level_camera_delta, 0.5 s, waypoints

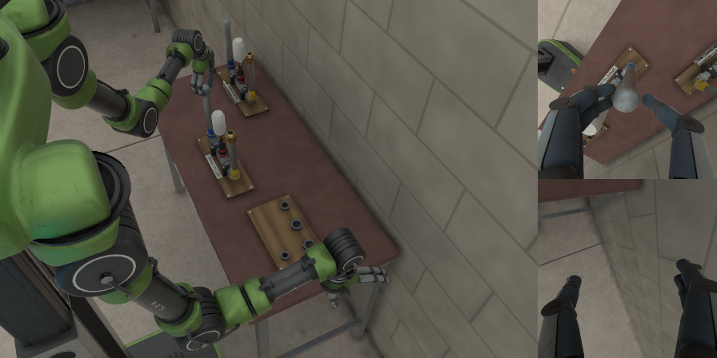R 214 1122 545, 54 83 14, 79 -56 24, 126, tips 0 -75 146, 12 74 147, -12 74 147. L -240 1098 1310, -3 100 -6, 46 7 89, 40, tips 0 29 146, 12 -27 146, -12 -28 146. Base. Camera 2129, -1 78 63, 100 1 0

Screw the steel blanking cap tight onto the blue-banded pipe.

R500500500500500500500i500500500m500500500 L500500499500500500476t500495500i500509501m500509501 B500500500
